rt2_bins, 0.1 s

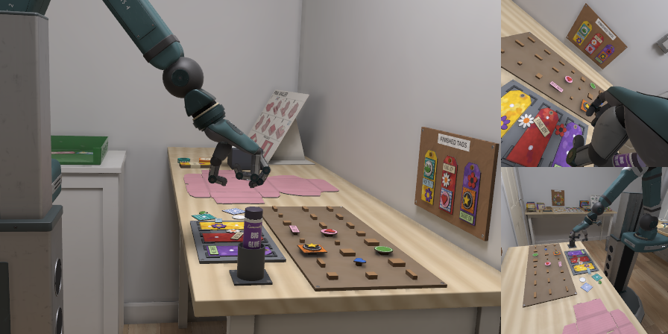R -13 -456 113, 0 3 -100, -19 -98 -3, 26, tips 17 19 106, 17 75 108, 6 44 74. Base. Camera -1075 -300 343, 97 -17 -17, -16 -99 4

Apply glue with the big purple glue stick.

0 121 127 129 126 128 125 187 128 128 128 128 128 128 128 128 128 128 128 128
